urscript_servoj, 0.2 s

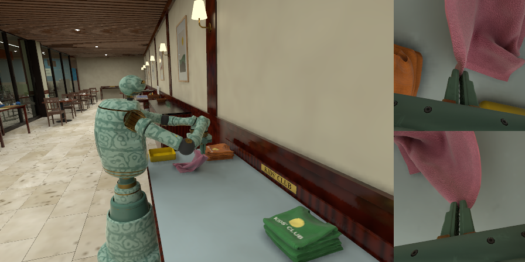R joints 64 35 -54 101 115 -131 13, 493 -182 161, 1 9 -100, 100 -5 1, 4. L joints 77 10 -75 76 107 -118 8, 518 27 126, 0 1 -100, -100 8 0, 4. Torso joints 324. Base. Camera -90 -1534 659, 36 90 -23, 92 -38 -3
servoj([1.1201, 0.6186, -0.9389, 1.7548, 2.0139, -2.2835, 0.2326]) # right
rq_move(246) # right
servoj([1.3413, 0.1766, -1.3134, 1.3351, 1.8709, -2.0556, 0.1318]) # left
rq_move(245) # left
set_torso([0.324])
set_base([0.000, 0.000, 0.0000])

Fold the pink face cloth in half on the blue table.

servoj([1.1744, 0.6327, -0.9949, 1.7810, 2.0718, -2.3148, 0.3179]) # right
rq_move(241) # right
servoj([1.3873, 0.2075, -1.3241, 1.4033, 1.9539, -2.0991, 0.2014]) # left
rq_move(255) # left
